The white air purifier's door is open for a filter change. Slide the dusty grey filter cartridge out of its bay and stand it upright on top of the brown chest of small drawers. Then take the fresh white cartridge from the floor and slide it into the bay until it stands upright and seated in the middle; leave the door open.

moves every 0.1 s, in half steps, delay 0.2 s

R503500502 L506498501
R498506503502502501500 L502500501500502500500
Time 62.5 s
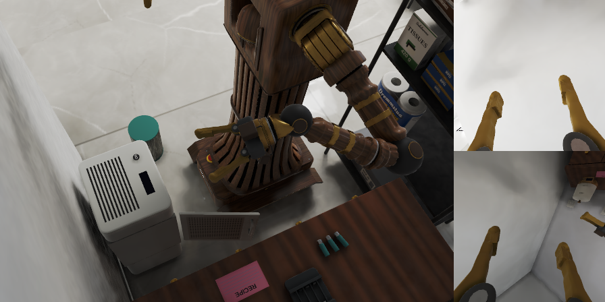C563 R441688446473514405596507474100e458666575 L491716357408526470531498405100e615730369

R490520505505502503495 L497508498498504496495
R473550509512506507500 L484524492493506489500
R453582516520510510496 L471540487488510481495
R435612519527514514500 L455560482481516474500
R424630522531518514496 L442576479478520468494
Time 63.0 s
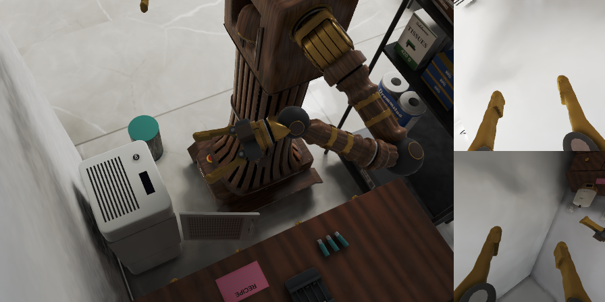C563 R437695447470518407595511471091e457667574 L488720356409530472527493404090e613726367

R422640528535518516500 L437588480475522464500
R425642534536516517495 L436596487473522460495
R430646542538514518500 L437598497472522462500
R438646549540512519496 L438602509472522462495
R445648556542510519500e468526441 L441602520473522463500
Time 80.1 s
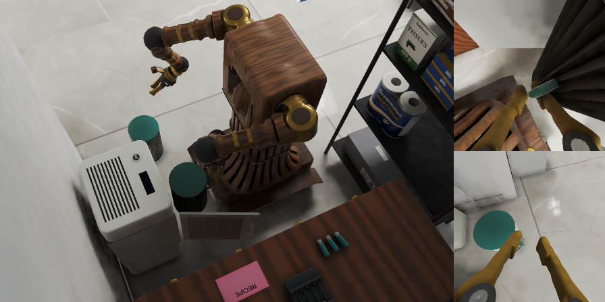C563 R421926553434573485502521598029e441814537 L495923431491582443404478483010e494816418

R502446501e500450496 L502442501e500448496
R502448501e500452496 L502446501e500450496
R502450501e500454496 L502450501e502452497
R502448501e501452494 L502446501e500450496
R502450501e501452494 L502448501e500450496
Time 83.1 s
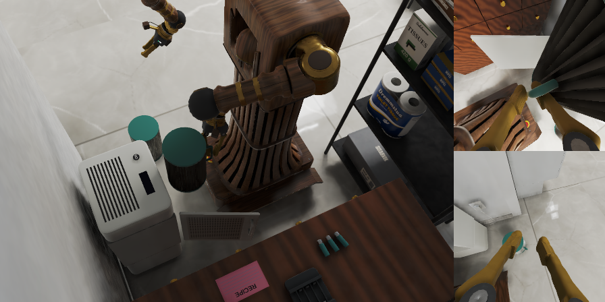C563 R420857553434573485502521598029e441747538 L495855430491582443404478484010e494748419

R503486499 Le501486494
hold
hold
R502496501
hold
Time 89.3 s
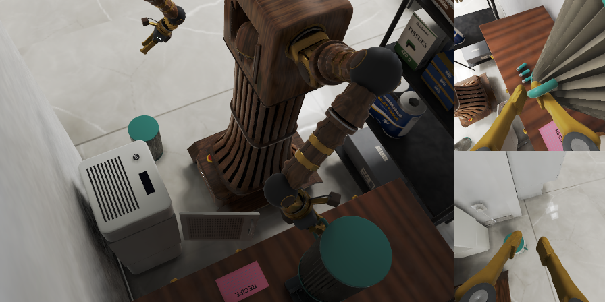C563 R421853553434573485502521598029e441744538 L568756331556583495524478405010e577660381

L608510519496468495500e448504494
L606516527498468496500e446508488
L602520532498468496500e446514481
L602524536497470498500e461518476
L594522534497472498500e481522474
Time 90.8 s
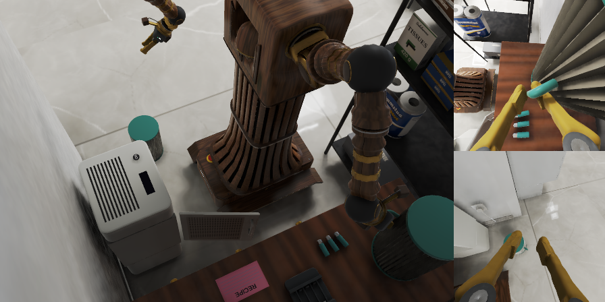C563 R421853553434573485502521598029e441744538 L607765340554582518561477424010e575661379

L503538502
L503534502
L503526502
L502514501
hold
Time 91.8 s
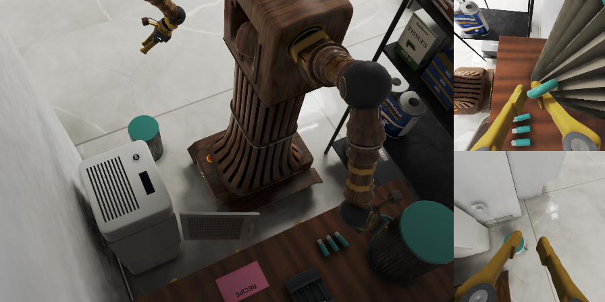C563 R421853553434573485502521598029e441744538 L607773340555582519561477424014e573666374

hold
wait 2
L503498499
L492496493
L481492486
L463486473
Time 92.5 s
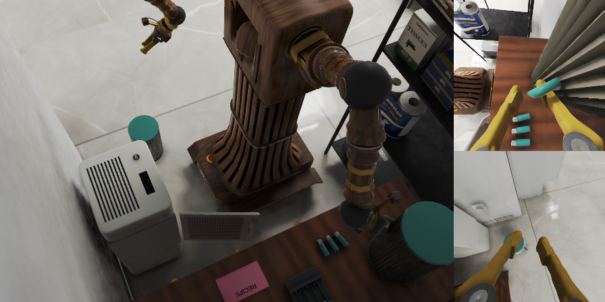C563 R421853553434573485502521598029e441744538 L607773340555582519561477424026e573666374

L447480463e463514487
L437478457e457516486
L429476459500506500500e452516487
L414474471504516498500e439512493
L402472485505530496500
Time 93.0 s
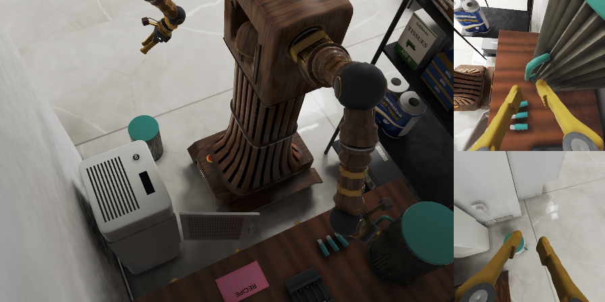C563 R421853553434573485502521598029e441744538 L597770333555582519560477424027e569667373

L392472497507538492500
L390472504506542490500
L389474505508544491500
L391474506508544491500e410508520
L391474506507544492500
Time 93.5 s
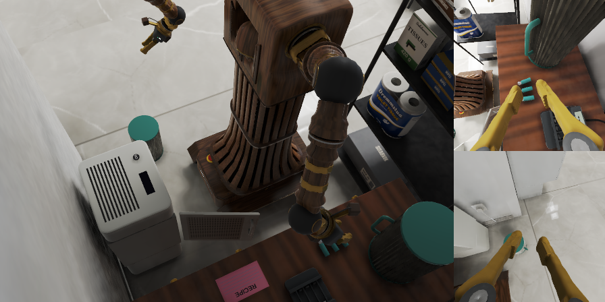C563 R421853553434573485502521598029e441744538 L575764331562578508540478411027e556664377

L395476511508544491500
L398476513508544491500
L402478515508544491500
L407478518507544492500
L410480520507544492500e430516527
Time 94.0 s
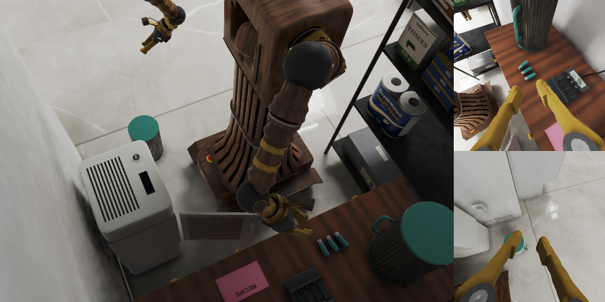C563 R421853553434573485502521598029e441744538 L551759332567573491507482402027e543663385

L416482524508544491500
L419484526508544491500
L421484529508544491500
L421484529508544491500
L421482529508544491500
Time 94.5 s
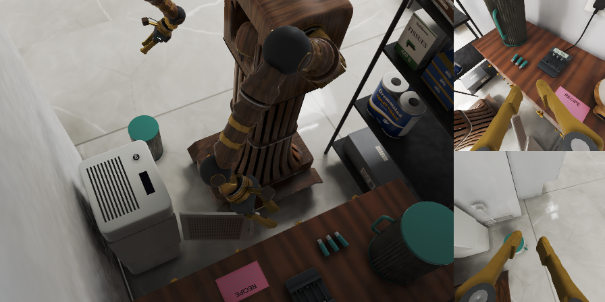C563 R420853553434573485502521598029e441744538 L531756337566570473473488404027e534661393

L421484529508544491500
L424484529507544492500
L427486528507542492500
L442488523504534493500
L459490517503524495500
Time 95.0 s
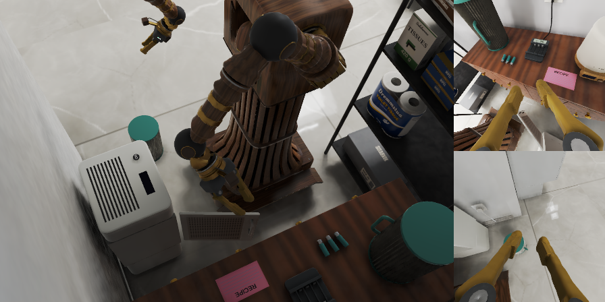C563 R421853553434573485502521598029e441744538 L514753343559568456443496418027e529660400

L480494509e467524504
L492496505
L501498503500502500500
hold
hold
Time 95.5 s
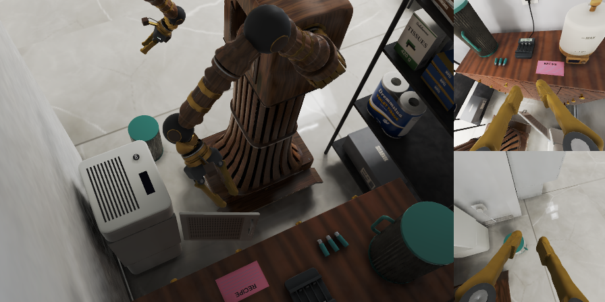C563 R421853553434573485502521598029e441744538 L506751346555567449432500426027e527660403

hold
hold
R502500501
R502504501 L504504500
R502512501e500514493 L504512500e476536485
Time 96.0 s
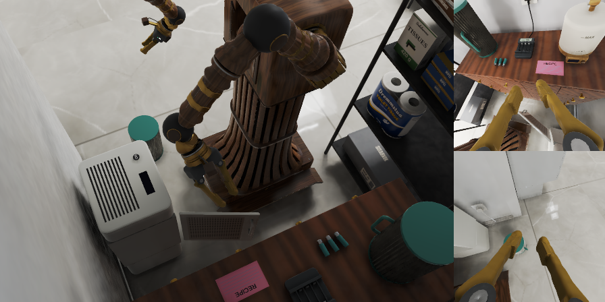C563 R421853553434573485502521598029e441744538 L506751346555567449432500427027e527660403

R503520502e500522493 L503520502e478546487
R503530502e500530493 L502528501e478556487
R502536501e500538493 L502534501e477562488
R502544501e500544493 L502542501e475570487
R503550499e500552493 L504552500e475576487
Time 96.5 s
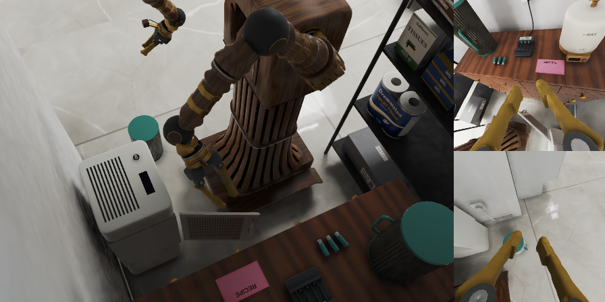C563 R421857553434573485502521598029e441749538 L506755346554567449432500427027e527665403

R503558499e501558494 L503558502e473580486
R502562501e504562493 L504562500e472582485
R502558501e502558492 L503556502e474578484
R502552501e501554494 L503552502e478576487
R503550499e500552493 L503550502e478576487
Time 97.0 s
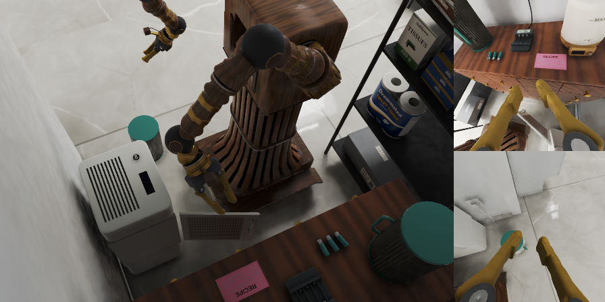C563 R420870553434573485502521598029e442761538 L506767346555567449432500427027e526677403

R503550502e500552493 L503552502e477576488
R503552502e501554494 L502552501e477576488
R502548501e500552493 L503548499e478574489
R503550499e500552493 L503548499e479574488
R502548501e500550493 L504548500e481574489
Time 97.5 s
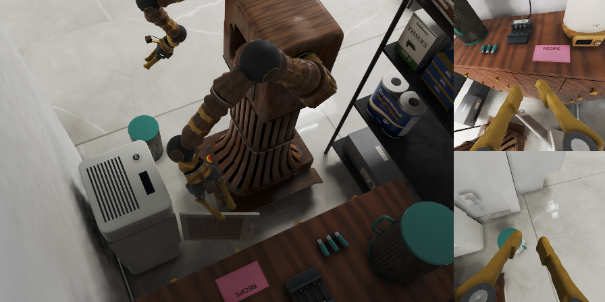C563 R421881553434573485502521598029e442772538 L506779346555567449432500427027e526688403

R502552501e501554494 L503552502e479576488
R502550501e500552493 L503550502e478574489
R502548501e501552494 L503548502e478574489
R503550499e501554494 L502550501e478574489
R502552501e501554494 L502552501e479574488
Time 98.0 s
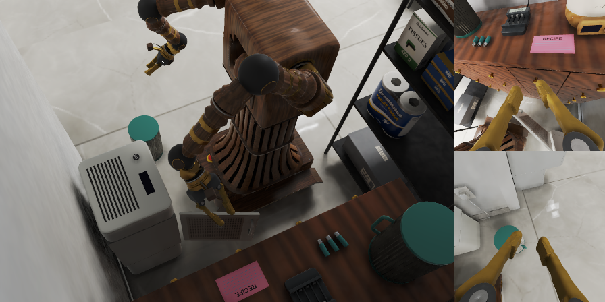C563 R421892553434573485502521598029e442783538 L506790346555567449432500427027e526699403

R502552501e501554494 L502552501e479574488
R502550501e500552496 L503550502e481572489
R503548499e500550496 L503548502e480572490
R503548499e500550496 L503548502e480572490
R502550501e501554494 L503550499e478574489
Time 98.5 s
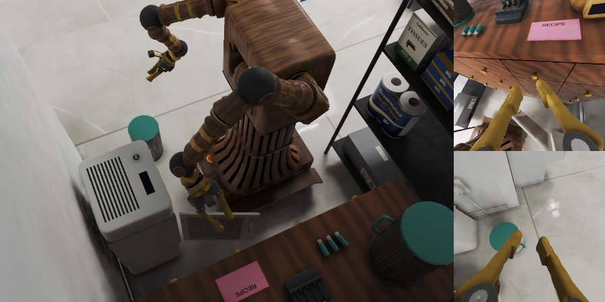C563 R421903553434573485502521598029e442795538 L506801346555567449432500427027e526711403

R502550501e501554494 L503550499e479574488
R502550501e501554494 L502550501e481572489
R502548501e501552494 L503548502e481572489
R502550501e501554494 L503550502e480572490
R502548501e501552494 L503548502e480572490
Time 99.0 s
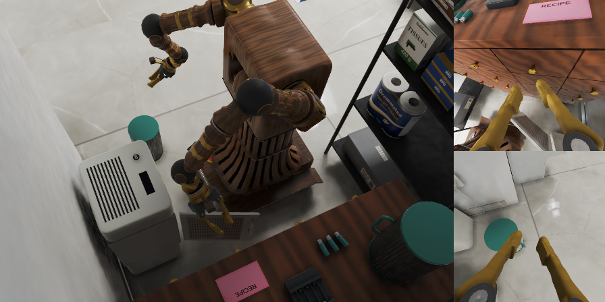C563 R421914553434573485502521598029e442806538 L506812346555567449432500427027e526722402

R502550501e500554496 L502550501e480572490
R502552501e500554496 L502550501e481572489
R502550501e500552496 L502548501e481572489
R503548499e500552496 L502548501e483570490
R503548499e501554494 L503550499e480572490
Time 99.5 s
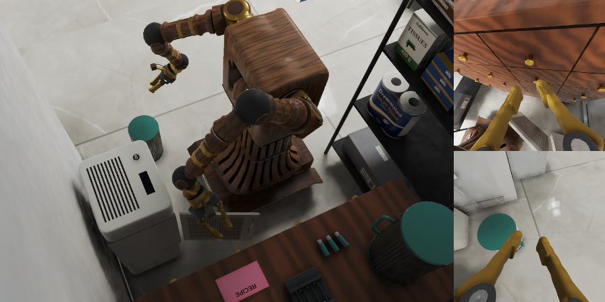C563 R421926553434573485502521598029e442817538 L506823346555567449432500427027e526733402

R502548501e501554494 L504550500e480572490
R500550500e501554494 L504550500e480572490
R500548500e500552496 L503548502e483570490
R500550500e500554496 L502550501e483570490
R502550501e500556496 L502550501e481572489
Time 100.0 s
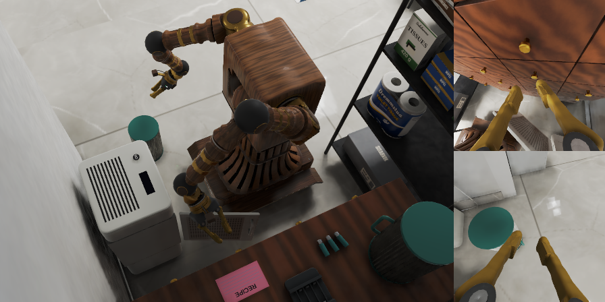C563 R421936553434573485502521598029e442827537 L507834346555567449432500427027e526744403

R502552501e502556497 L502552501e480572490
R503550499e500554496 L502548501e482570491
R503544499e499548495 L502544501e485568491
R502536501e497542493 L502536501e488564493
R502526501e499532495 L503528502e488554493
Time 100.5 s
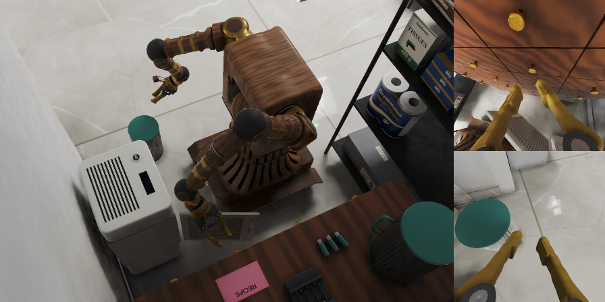C563 R421947553434573485502521598029e442838537 L506845346555567449432500427027e526755403

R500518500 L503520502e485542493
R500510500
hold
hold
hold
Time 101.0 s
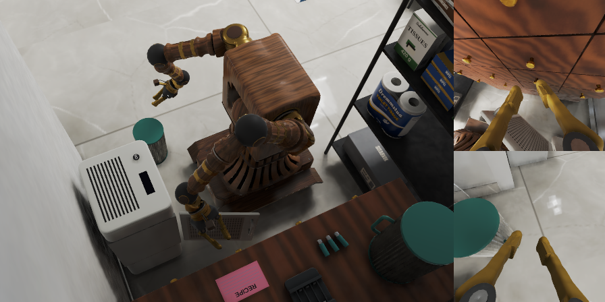C563 R421952553434573485502521598029e441843537 L506850346554567449432500427027e526760403

R503502499
R507514492
R515530483
R527560467499502502500
R537584455499504502500
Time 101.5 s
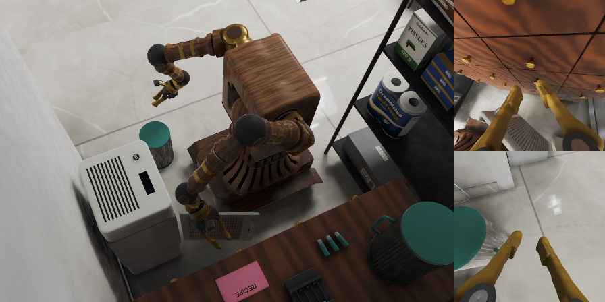C563 R421954552434573485502521598029e442845537 L506850346554567449432500427027e526760403

R545600445
R546600444500504500500
R540584454500504500500
R530560467
R519532481
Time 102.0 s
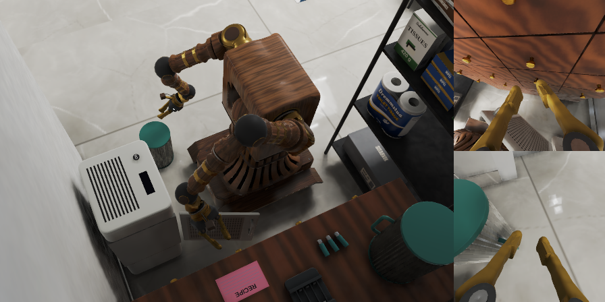C563 R429972542433573486504522598029e450863532 L506850346554567449432500427027e526760403

hold
hold
hold
R506502494
R513502489
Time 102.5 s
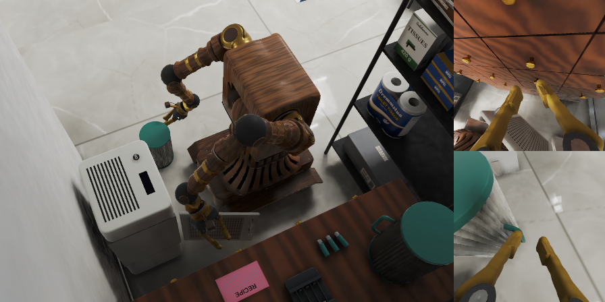C563 R432978539432573487505522597029e453866531 L507850346554567449432500427027e526760403

R521504485501498498500
R521502485
R515500490500498500500
hold
hold
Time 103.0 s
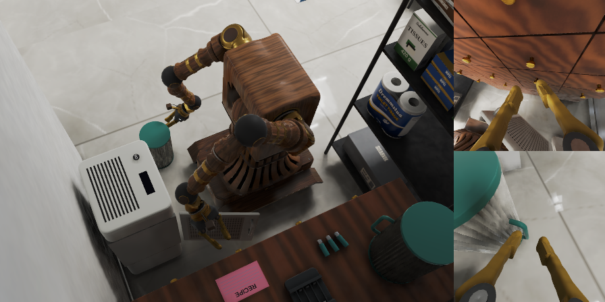C563 R435979536433573487504521598029e454867529 L506850346555567449432500427027e526760403

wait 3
R500498500
hold
hold
R488506500
R478514498500498500500
R469524497
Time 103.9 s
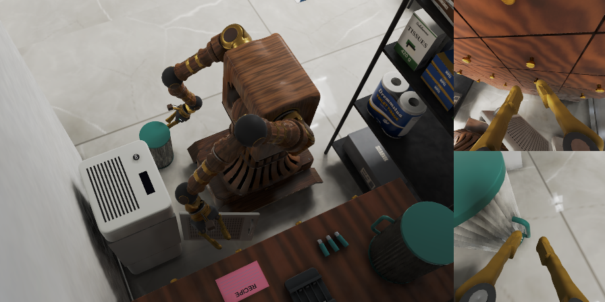C563 R435979536433573486504522598029e454868529 L506850346555567449432500427027e526760403

R465530495500498500500
R464534494
R466532494
R475524494
R488514497
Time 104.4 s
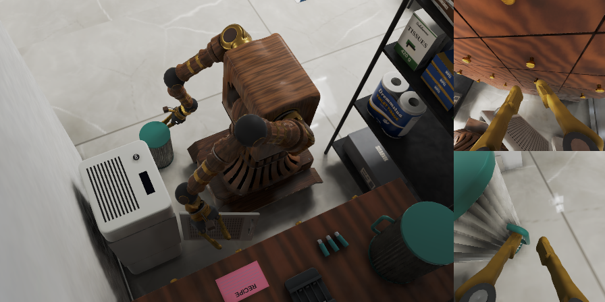C563 R428985535433573486503522598029e457872530 L506850346554567449432500427027e526760403

hold
R498500499
hold
R500498500500500500471
hold
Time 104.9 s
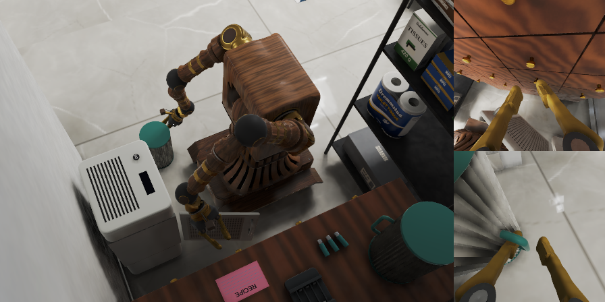C563 R426988535433573486503522598029e458873531 L507850346554567449432500427027e526760403

hold
R502498501
hold
hold
hold
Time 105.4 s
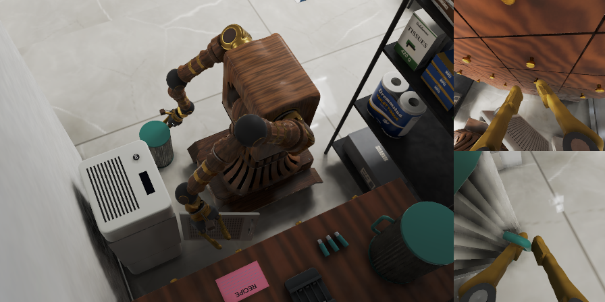C563 R426988535433573486503521598009e458873530 L506850346555567449432500427027e526760403

hold
R500496500
R500492500
R500476500
R501454498
R500440500
R500440500
R500454500
